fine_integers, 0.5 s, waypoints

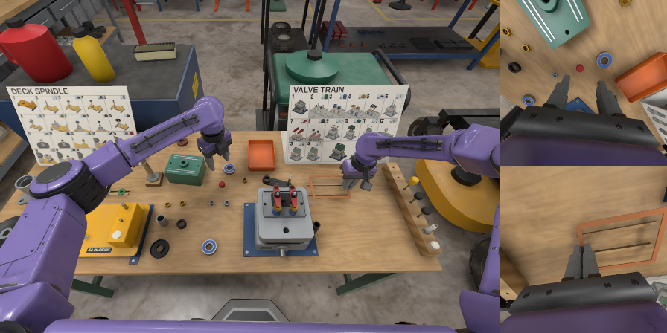R 550 -345 39, 0 0 -100, -3 100 0, 7. L 579 114 131, 0 0 -100, 67 -74 0, 50. Base. Camera 125 1 715, 60 1 -80, 1 -100 0
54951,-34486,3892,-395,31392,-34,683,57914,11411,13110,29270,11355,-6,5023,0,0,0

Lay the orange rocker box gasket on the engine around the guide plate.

50079,-27590,21615,-381,31410,-34,24,57874,11419,13162,29264,11356,6,5023,8,1,0
